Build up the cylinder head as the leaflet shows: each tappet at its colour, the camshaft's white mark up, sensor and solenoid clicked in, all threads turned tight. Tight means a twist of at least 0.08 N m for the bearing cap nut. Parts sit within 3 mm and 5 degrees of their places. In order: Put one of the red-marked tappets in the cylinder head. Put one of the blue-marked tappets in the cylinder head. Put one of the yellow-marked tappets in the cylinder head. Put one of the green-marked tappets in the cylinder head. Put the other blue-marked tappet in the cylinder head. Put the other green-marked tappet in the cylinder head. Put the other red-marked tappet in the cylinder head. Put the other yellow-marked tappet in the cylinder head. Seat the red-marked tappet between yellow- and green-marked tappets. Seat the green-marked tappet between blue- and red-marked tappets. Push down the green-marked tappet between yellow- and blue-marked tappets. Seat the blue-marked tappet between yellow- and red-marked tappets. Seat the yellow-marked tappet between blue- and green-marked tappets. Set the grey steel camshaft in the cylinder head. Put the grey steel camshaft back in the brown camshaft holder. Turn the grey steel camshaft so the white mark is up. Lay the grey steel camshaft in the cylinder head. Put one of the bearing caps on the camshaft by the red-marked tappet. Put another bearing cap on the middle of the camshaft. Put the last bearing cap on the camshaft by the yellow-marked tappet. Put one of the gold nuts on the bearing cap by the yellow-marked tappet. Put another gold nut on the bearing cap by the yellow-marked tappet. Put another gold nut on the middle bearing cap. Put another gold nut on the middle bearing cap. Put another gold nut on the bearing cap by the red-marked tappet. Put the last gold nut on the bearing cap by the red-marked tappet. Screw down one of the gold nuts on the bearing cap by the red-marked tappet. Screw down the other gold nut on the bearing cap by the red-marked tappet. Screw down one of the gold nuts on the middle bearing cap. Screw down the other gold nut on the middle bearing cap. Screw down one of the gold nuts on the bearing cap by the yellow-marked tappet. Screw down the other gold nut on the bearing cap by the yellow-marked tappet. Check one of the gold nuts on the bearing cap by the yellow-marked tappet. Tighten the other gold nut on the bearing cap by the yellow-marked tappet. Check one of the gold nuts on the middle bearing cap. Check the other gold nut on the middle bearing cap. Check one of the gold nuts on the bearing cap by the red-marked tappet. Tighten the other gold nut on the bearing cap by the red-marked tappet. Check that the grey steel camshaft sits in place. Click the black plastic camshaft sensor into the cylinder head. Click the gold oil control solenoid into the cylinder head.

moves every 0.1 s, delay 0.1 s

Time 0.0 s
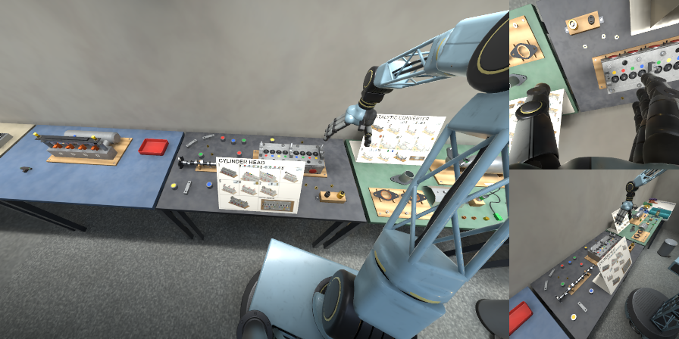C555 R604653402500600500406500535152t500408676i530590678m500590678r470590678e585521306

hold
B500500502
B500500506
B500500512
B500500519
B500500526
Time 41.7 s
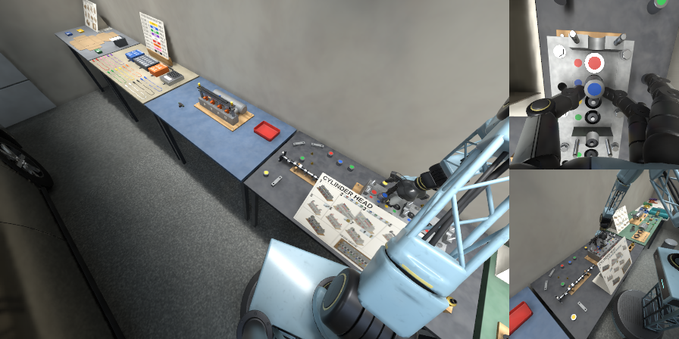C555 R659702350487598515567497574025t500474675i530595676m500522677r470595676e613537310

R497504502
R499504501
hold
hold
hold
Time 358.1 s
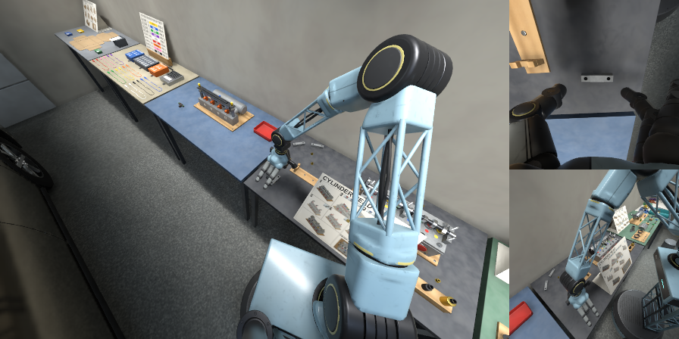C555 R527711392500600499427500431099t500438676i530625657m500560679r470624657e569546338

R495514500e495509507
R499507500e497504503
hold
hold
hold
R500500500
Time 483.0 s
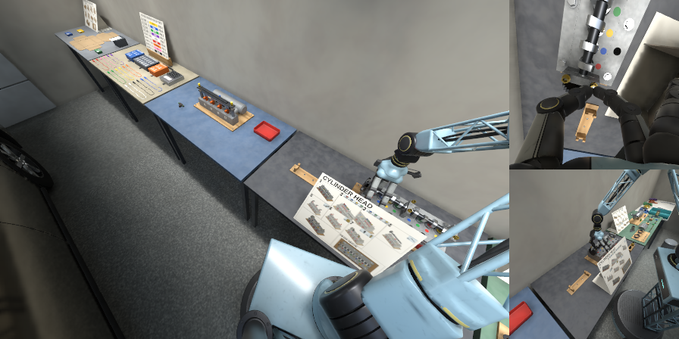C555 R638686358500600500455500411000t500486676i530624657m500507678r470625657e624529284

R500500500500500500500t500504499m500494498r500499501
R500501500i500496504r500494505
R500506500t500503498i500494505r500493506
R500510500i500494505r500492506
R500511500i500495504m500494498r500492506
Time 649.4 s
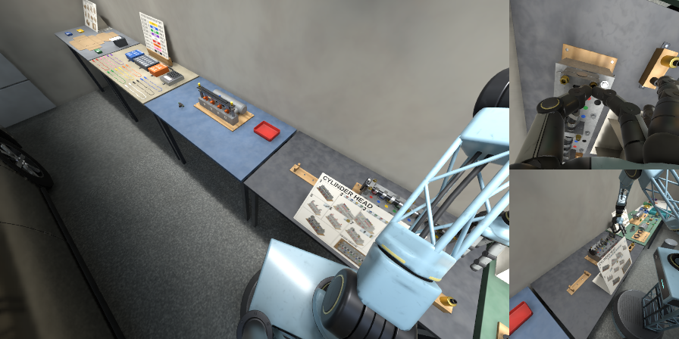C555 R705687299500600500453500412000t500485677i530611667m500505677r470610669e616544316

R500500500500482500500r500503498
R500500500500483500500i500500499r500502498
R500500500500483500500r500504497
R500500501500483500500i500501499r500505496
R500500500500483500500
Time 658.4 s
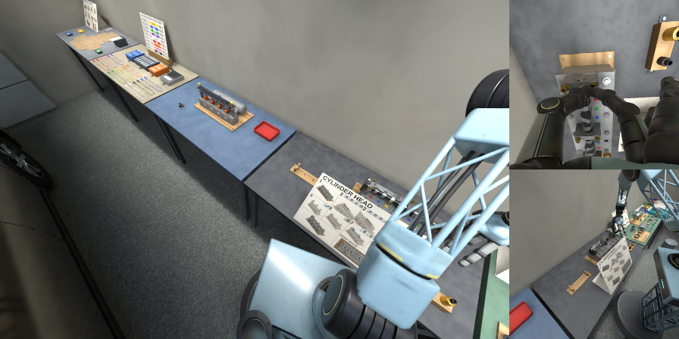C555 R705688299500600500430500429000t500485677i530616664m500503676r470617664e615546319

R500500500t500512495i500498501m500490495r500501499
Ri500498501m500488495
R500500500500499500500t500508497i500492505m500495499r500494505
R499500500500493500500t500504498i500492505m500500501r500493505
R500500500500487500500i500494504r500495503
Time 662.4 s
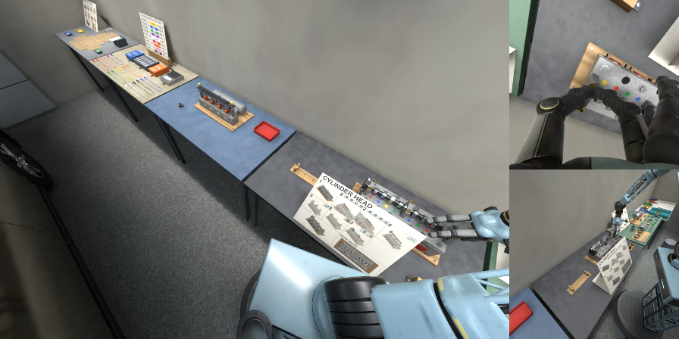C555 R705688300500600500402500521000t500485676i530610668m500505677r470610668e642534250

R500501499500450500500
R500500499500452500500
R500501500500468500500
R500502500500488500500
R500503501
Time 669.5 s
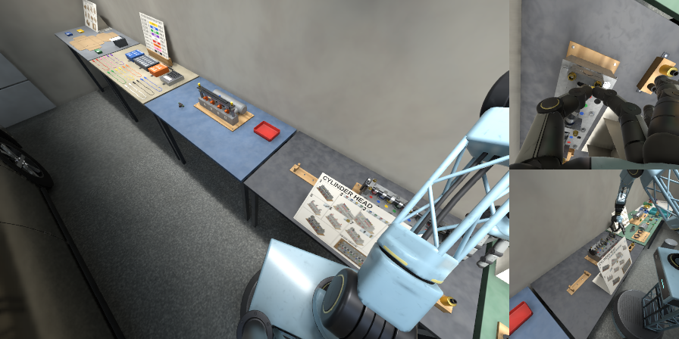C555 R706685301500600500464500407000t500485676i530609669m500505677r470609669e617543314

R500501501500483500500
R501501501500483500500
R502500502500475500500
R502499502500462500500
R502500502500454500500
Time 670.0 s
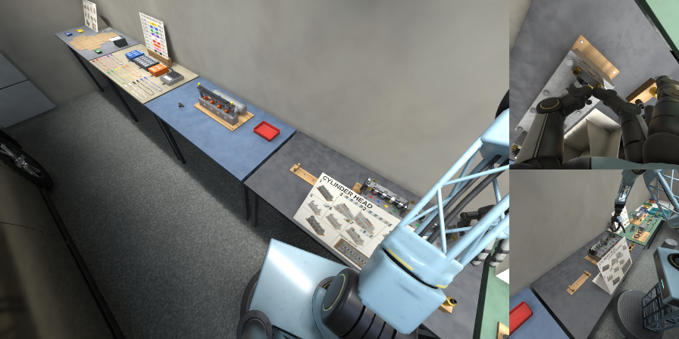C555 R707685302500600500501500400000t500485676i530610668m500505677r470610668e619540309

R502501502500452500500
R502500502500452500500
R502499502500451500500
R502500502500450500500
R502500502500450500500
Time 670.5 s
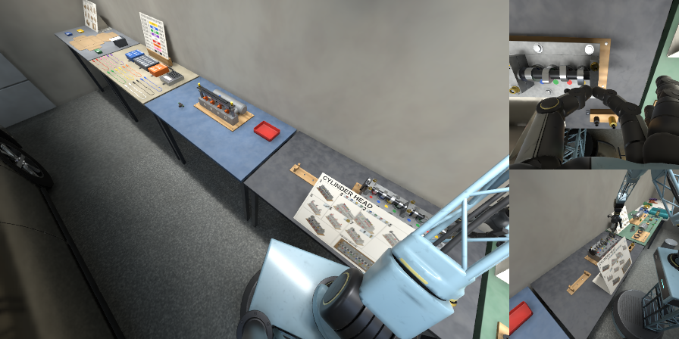C555 R708685303500600500579500439000t500485676i530610668m500505677r470610668e624536298

R502500502500450500500
R502500502500450500500
R502500502500450500500
R502500502500450500500
R502500502500450500500
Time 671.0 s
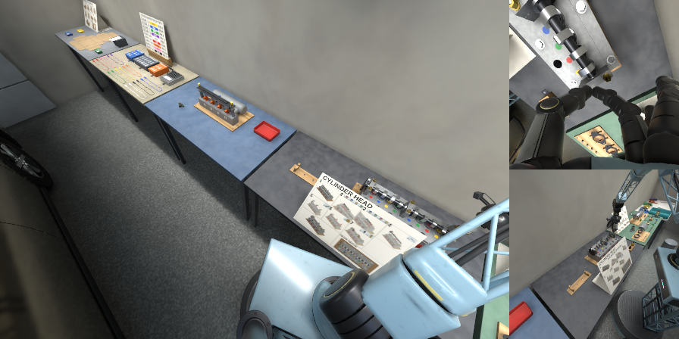C555 R709685304500600500595500530000t500485676i530610668m500505677r470610668e629534286

R502500502500449500500
R502500502500449500500
R502500502500450500500
R502500502500450501500
R502500502500450501500
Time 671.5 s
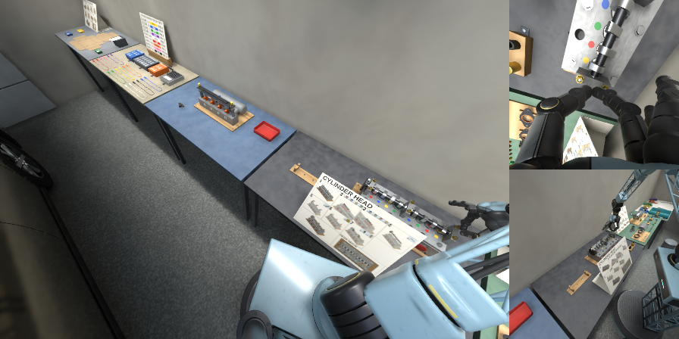C555 R710685306501600500530500595000t500485676i530610668m500505677r470610668e635533275

R502501502500450500500
R502501502500450500500
R502500503500450500500
R503500503500450500500
R503500503500450500500
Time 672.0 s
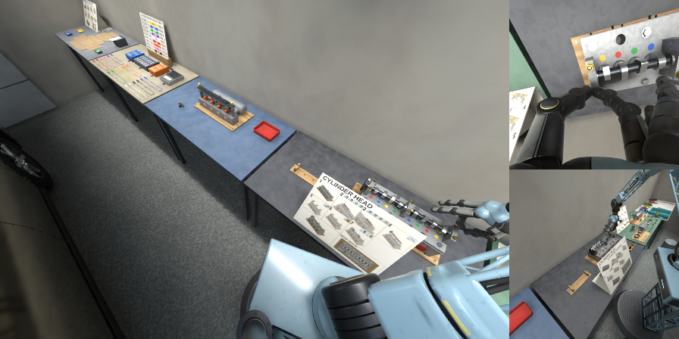C555 R712685307500600500439500579000t500485676i530610668m500505677r470610668e641535263

R502500503500450500500
R503500503500450500500
R503501503500451500500
R503501503500452500500
R503501504500456500500
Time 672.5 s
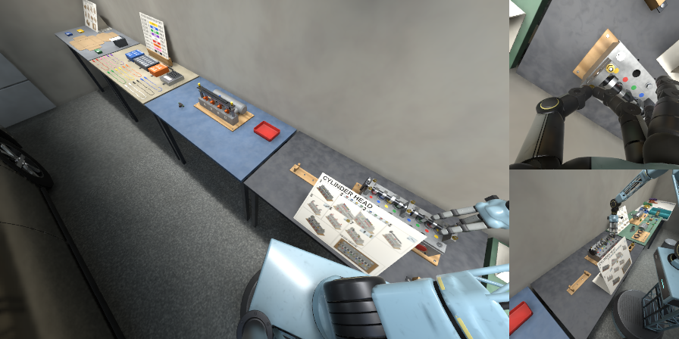C555 R713685309500600499400500496000t500485676i530610668m500505677r470610668e647540252

R502502503500462500500
R502502502501477500500
R501501501501492500500
R499500500500499500500
hold
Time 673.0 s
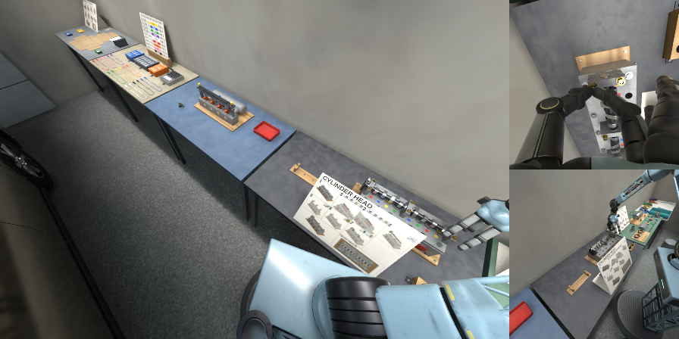C555 R714686310500600500417500444000t500485676i530610668m500505677r470610668e651544246

hold
hold
R500505500
R500510500e506508498
R500511500e508510494
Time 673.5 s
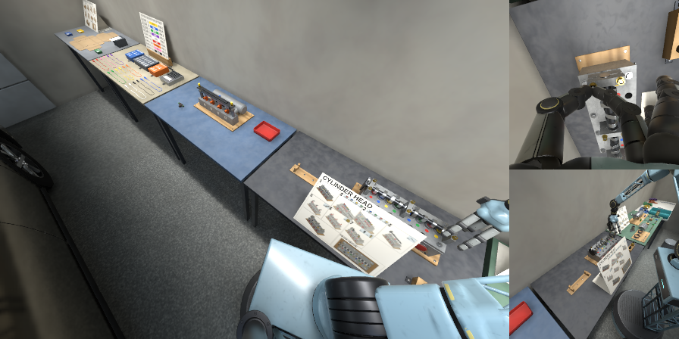C555 R714687310500600500417500444000t500485676i530610668m500505677r470610668e651544246

R501510500e507509494
R501510500t500505498i500501499m500496500r500502499
Rt500506498i500504497r500504498
Ri500505497r500505497
Ri500505497m500495500r500504497
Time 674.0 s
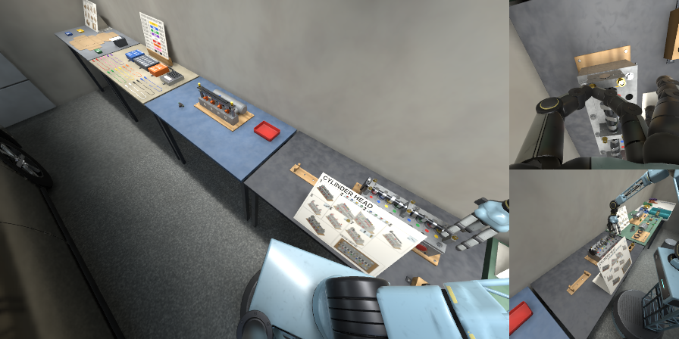C555 R715688310500600500417500444000t500485676i530611667m500504675r470612667e654546244

R501509500500503500500i500502498
R501509500500520500500i500504497
R501509501500538500500t500506498r500501499
R501509501500547500500t500507498m500495500
R501509501500549500500t500508498m500494500
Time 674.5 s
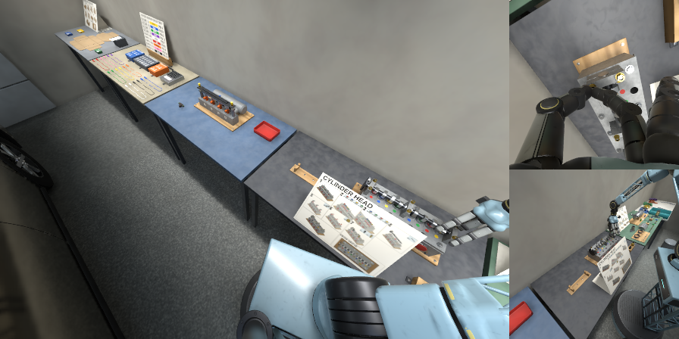C555 R714688310500600500405500470000t500485676i530617664m500504674r470616664e652544248

R501509501500549500500i500501499m500493499r500499501
R502509501500550500500t500509497m500492499
R502509500500550500500t500510496m500490498r500498502
R501509500500550500500t500507497i500501499m500494500
R501509500500550500500t500506498i500503498m500495501r500499500
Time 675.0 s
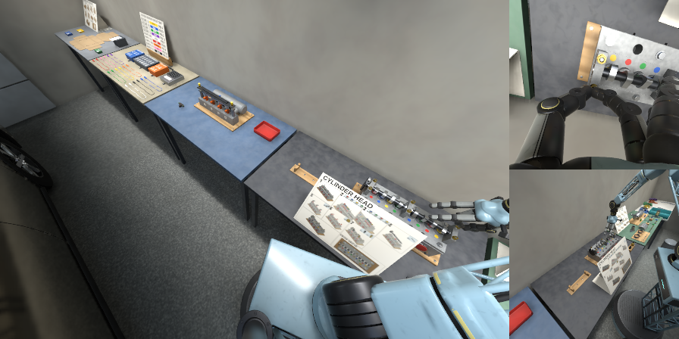C555 R715688311500600500419500558000t500486676i530617664m500503674r470616664e647540260

R501509500500551500500r500501499
R502509500500551500500i500504497
R502509499500551500500m500496500
R502509499500551500500r500501499
R502509499500552500500
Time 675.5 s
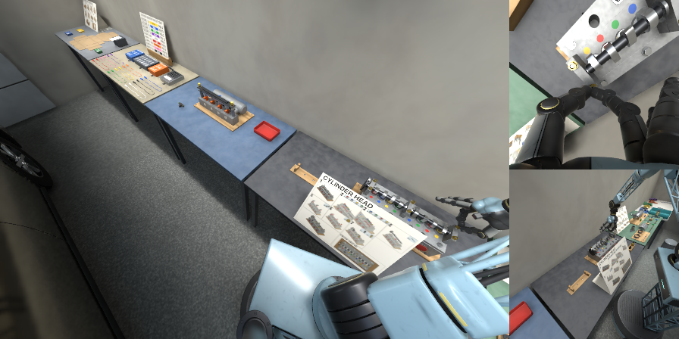C555 R715688311500600500500500600000t500485677i530620661m500503675r470616664e642538272

R501509498500553500500
R501509498500553500500
R501509498500552500500r500501500
R501509498500551500500
R500509498499550500500
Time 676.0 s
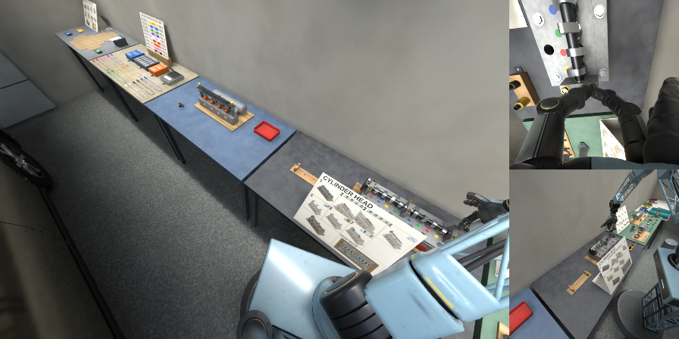C555 R715688311500600501583500556000t500485677i530619662m500502675r470617663e636538284

R500509498499550500500r500501499
R499509498500550500500r500502498
R499509498500551500500
R499509498500551501500r500499501
R499509499500550501500
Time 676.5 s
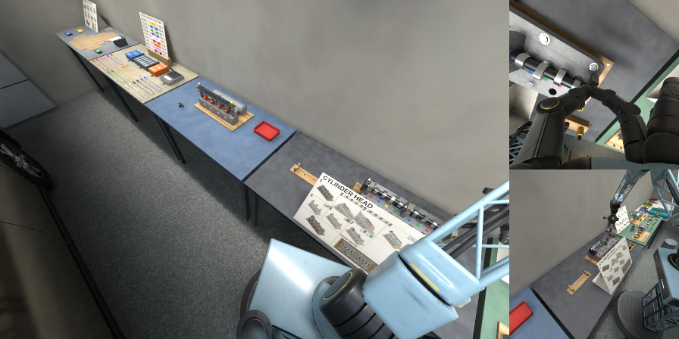C555 R715688311501600501594500465000t500484677i530619662m500502674r470619662e631540296

R498509499499550501500
R498509499499550501500r500501499
R498509500500549500500r500502498
R498509500500548500500
R498509500499548501500r500499501
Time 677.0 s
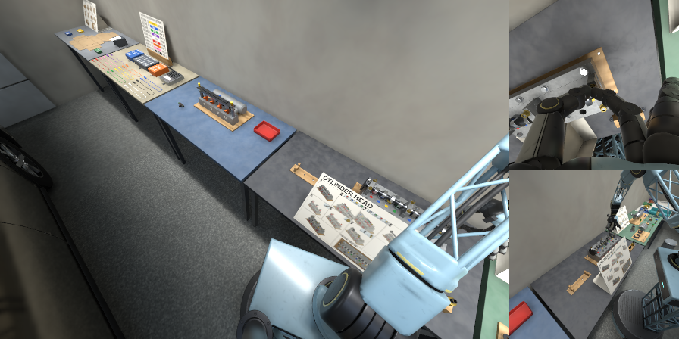C555 R715688310500600501528501404000t500484677i530619662m500502674r470619662e626545308

R498509501499548501500
R498509501500547500500
R498509501500547500500r500501499
R499509501500547501500r500502498
R499509502500546501500
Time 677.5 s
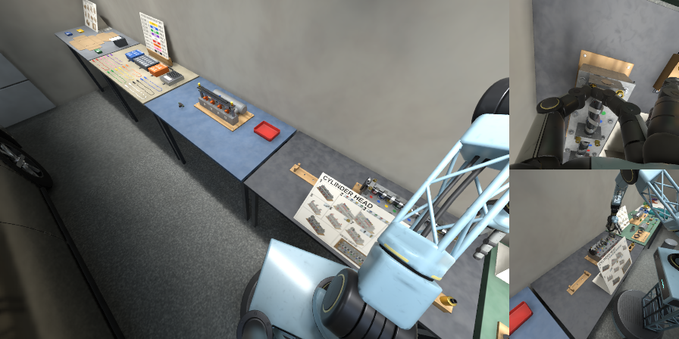C555 R715688310501600500442501418000t500484677i530619662m500502674r470618663e621551319

R499509502500544501500r500499501
R499509502500529501500r500498502
hold
Rr500501499
hold
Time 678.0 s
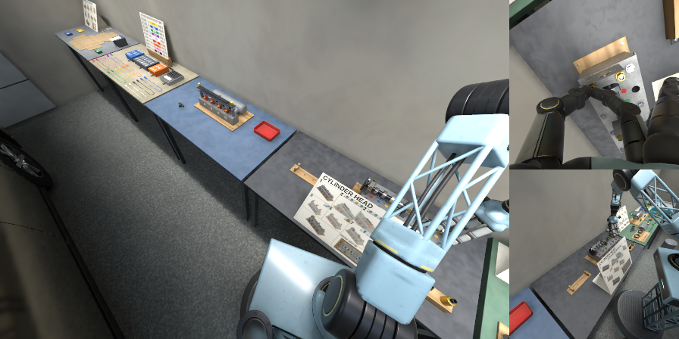C555 R715688310501600500406500466000t500484677i530619662m500502674r470618663e618556326

R500508501
R500502501
R500495501500499501500
R499494501500483500500t500508497
R500496500500465500500t500508497m500494498
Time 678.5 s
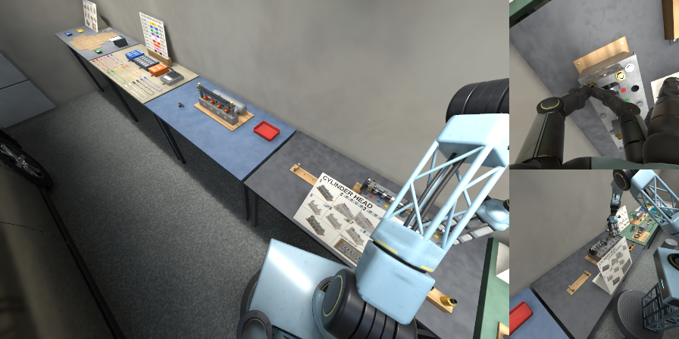C555 R714687310500600500408500462000t500485677i530619662m500504676r470617664e617556325

R500499499500456500500t500509496m500492497
R501500500500463500500t500510496i500500499m500491496r500502498
R500499500500482500500i500499500m500490496
Rt500511495m500489495r500502498
Ri500502499r500502499
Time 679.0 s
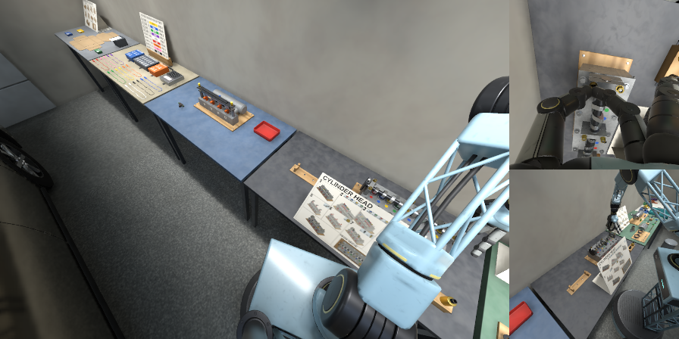C555 R715686310500600500442500418000t500485676i530614666m500504676r470615665e620550318

R500500500500500500500t500504498i500498502m500499500r500497502
R500500500500495500500t500503498i500499500m500499500r500499501
R500500500500489500500i500500499m500499500r500499500
R500500500500486500500i500501499m500499499
R500500500500485500500i500497502
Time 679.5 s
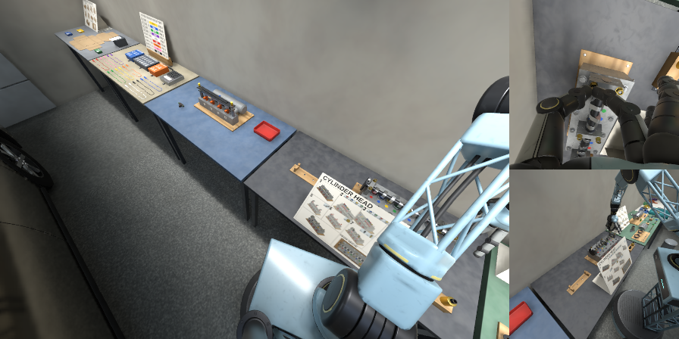C555 R715686310500600500451500413000t500485676i530613666m500504677r470613667e620549317

R499500500500485500500m500499500r500497502
R500501500500485500500i500497502m500499500r500497502
R501500499500485500500
R500500500500484500500t500503499
R500500500500485500500
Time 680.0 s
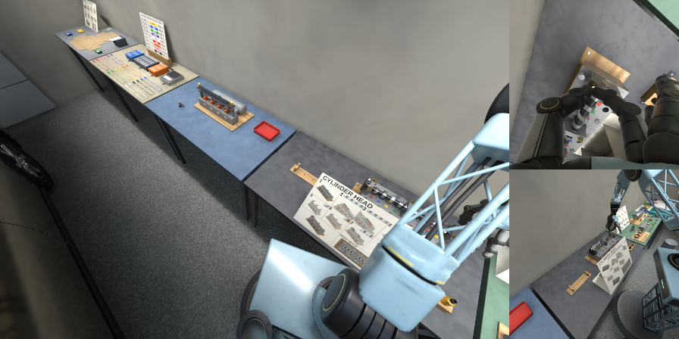C555 R715687310500600500479500402000t500485676i530610668m500505677r470610668e622547314

R500500500500485500500i500501499
R500500499500485500500
R500500499500484500500
R500501500500475500500
R500500500500462500500
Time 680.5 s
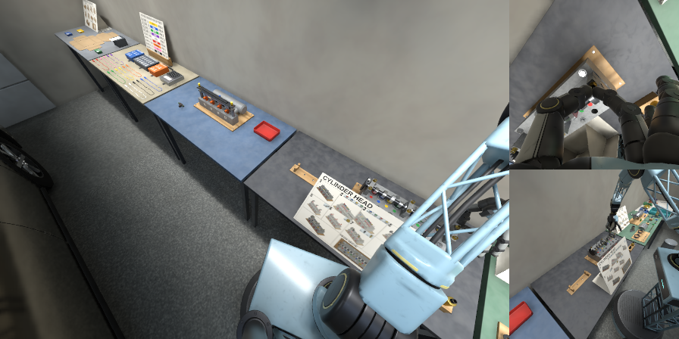C555 R715687310500600500510500401000t500485676i530610668m500505677r470610668e624545310

R500500500500455500500
R500500500500453500500
R500500501500452500500
R501499500500452500500
R500500500500451501500
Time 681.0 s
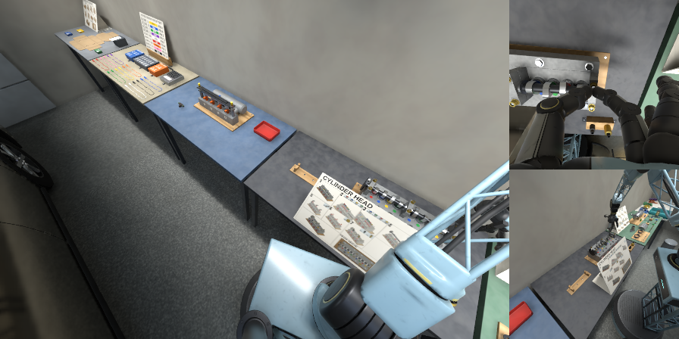C555 R715687310500600500582499443000t500485676i530611668m500505677r470610668e628541300

R500500500500450501500
R500500500500451500500
R500500500501451500500
R499500501500451500500
R500500500500451500500
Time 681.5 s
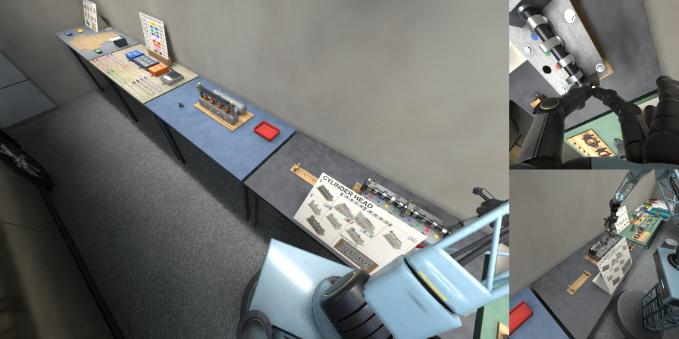C555 R715687310500600500594500533000t500485676i530611668m500505677r470610668e634538288

R499500500500450500500
R499500500500450500500
R500500500500451500500
R500500500500451500500
R500500500500451501500
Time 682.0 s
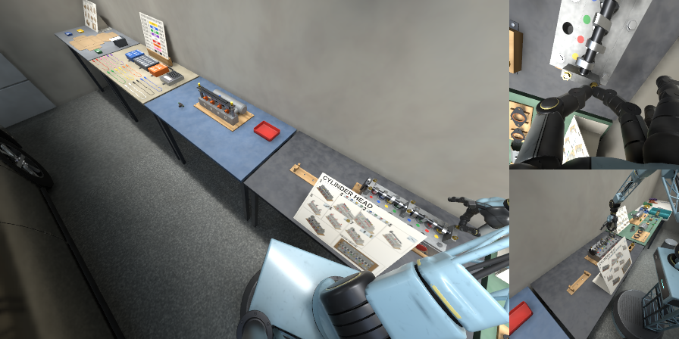C555 R715687311500600500528500596000t500485676i530611668m500505677r470610668e638537276

R499500500500451501500
R499501500500450500500
R499501499500450500500
R499500499500451500500
R500500500500451500500
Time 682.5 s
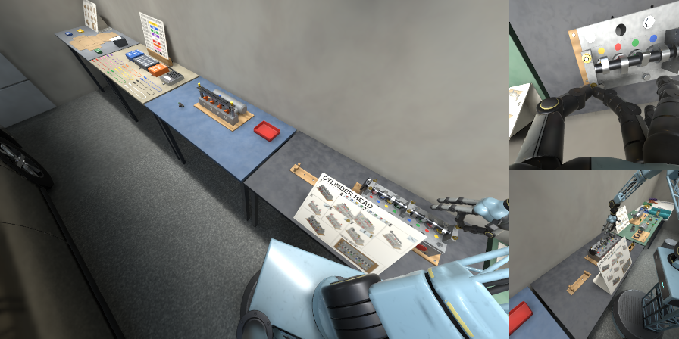C555 R714687310500600500438500579000t500485676i530611668m500505677r470610668e644538264

R500500500500451500500
R500500499500451500500
R500501499500452500500
R499501500500452500500
R500500500500453500500
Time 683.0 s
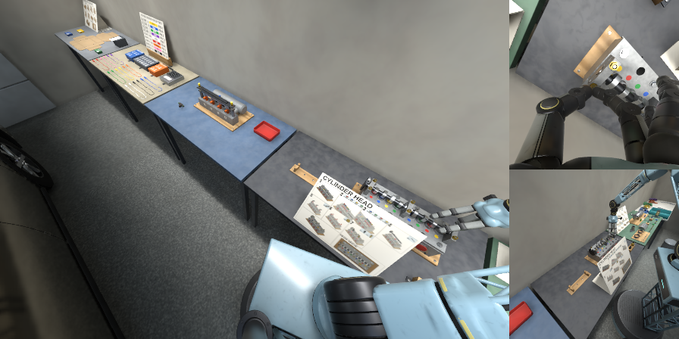C555 R714687310500600500400500498000t500485676i530611668m500505677r470610668e649542253

R500500499500454501500
R500501499500467501500
R500501500500486500500
R499503501
R499505500
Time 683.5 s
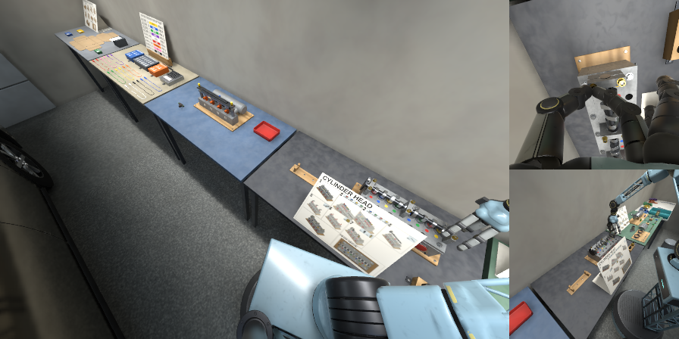C555 R714687310500600500418500443000t500485676i530611668m500505677r470610668e653545244

R500508499
R501510500
R501510500t500505498m500497500r500501500
R501510500t500516493m500481492
Rt500526487i500497502m500467481r500497502
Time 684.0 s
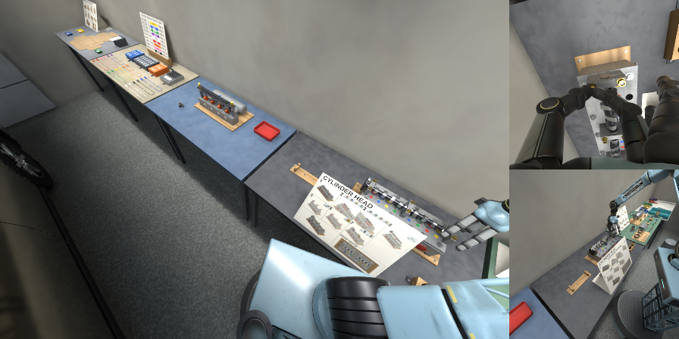C555 R715688310500600500417500444000t500486676i530611668m500505675r470611668e654546245

Rt500529484i500492505m500462476
R501509500500501500500i500492505r500495503
R501509500500515500500t500529484i500492505r500494504
R501509500500534500500i500493504r500493504
R500509500500546500500i500494503
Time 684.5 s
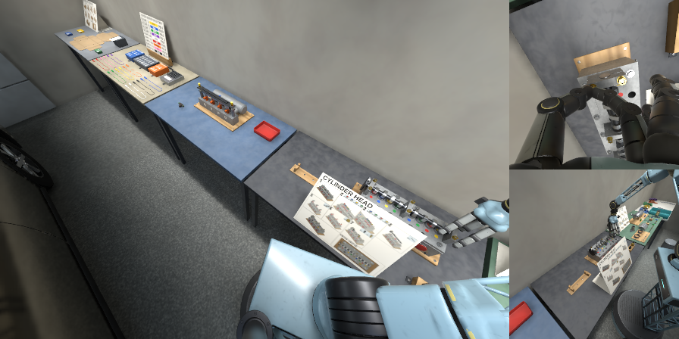C555 R715688311500600500410500457000t500487675i530602673m500504674r470605672e653545246

R500509501500550500500
R501509501500551501500i500497501r500497501
R501509501500551501500i500497501r500497501
R501509500500551500500r500497501
R501508500500551500500m500462477r500496502
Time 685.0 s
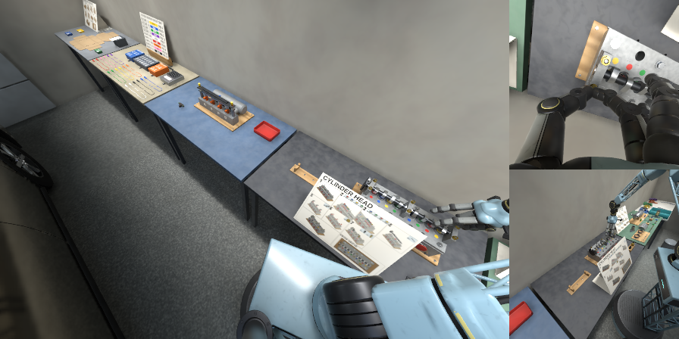C555 R715688311500600500411500546000t500487675i530595676m500503674r470598675e648541257

R501508500500551500500r500497501
R501508500500551500500
R501509500500551500500
R501509499500551501500
R501508499500552501500
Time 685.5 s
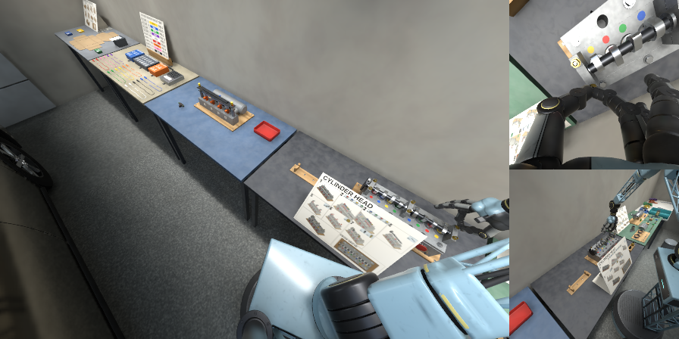C555 R715688311500600500486500599000t500487675i530594676m500503674r470594676e643538269

R501509499500553500500
R501509499499553500500
R501508499499553500500
R500509498500553500500
R500508498500552500500
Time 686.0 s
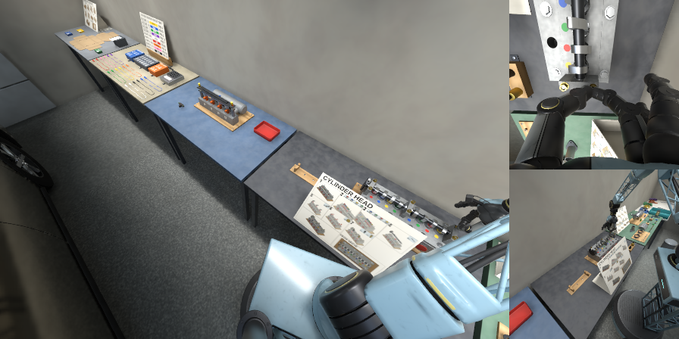C555 R715689311500600500574500567000t500487675i530594676m500503674r470595676e637538282

R500509498500551500500
R500509499499551500500
R499508499499551501500
R499509499500551501500
R499509499500551500500
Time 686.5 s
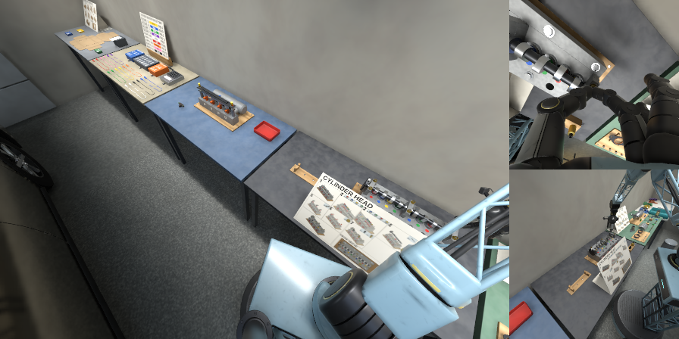C555 R715689310500600500598500478000t500487675i530594676m500503674r470595676e632540294

R498508499500551500500
R498509499499550500500
R498509500499550501500
R498509500500550501500
R498509500500549500500
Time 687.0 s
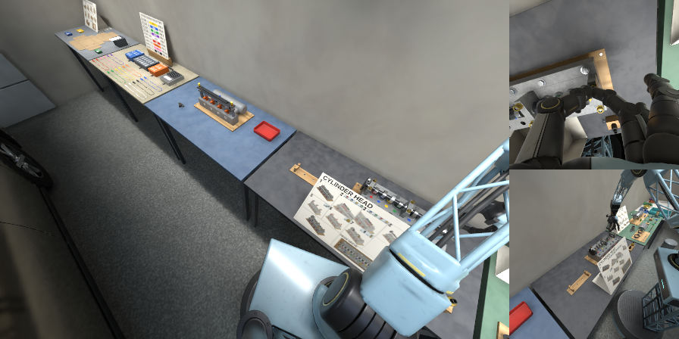C555 R715689310500600500540500408000t500487675i530594676m500503674r470595676e627544306

R498509501500549500500
R498509501499549501500
R499509501499548501500
R499509501500547500500
R499509502500547500500
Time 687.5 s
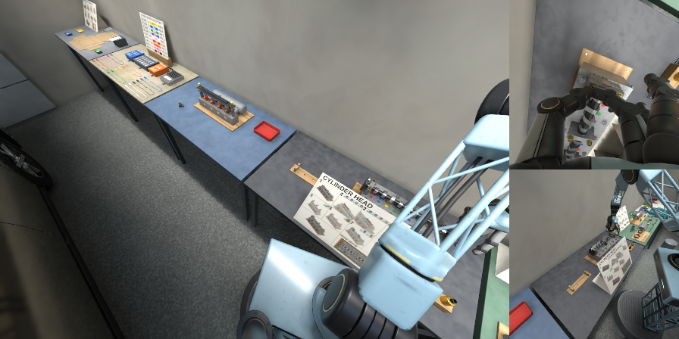C555 R715689310500600500453500412000t500487675i530594676m500503674r470595676e622550317

R499509502500547501500
R500509502500546501500
R500509502500533500500
R500509502500514500500
hold
